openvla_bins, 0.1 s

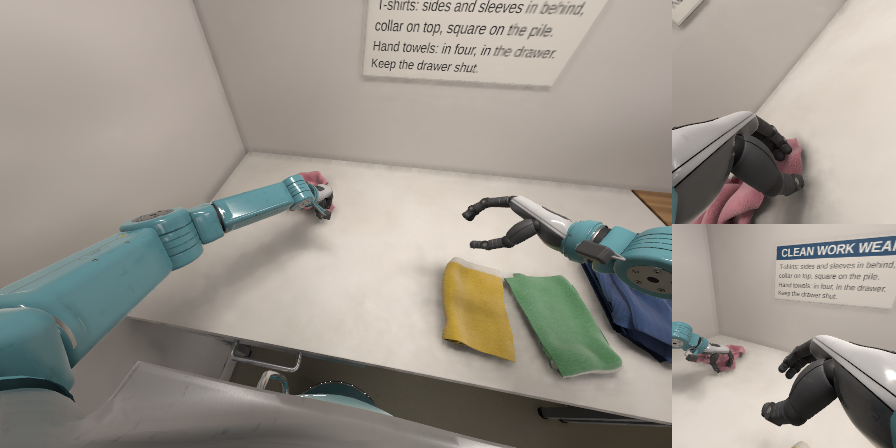R 279 10 453, -62 31 72, 9 -88 46, 50, tips 15 14 124, 21 79 125, 4 80 125. L -40 -48 768, 2 54 84, -40 77 -49, 32, tips 15 -21 125, 21 -68 125, 4 -67 125. Base. Head 10 50. Camera 1395, 0 -64 -77

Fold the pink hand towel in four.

128 128 128 128 128 128 133 128 128 128 128 128 128 128 128 128 128 128 128 128 128 128 59 128 127 128 128 129 128 128 129 128 128 128 128 128 128
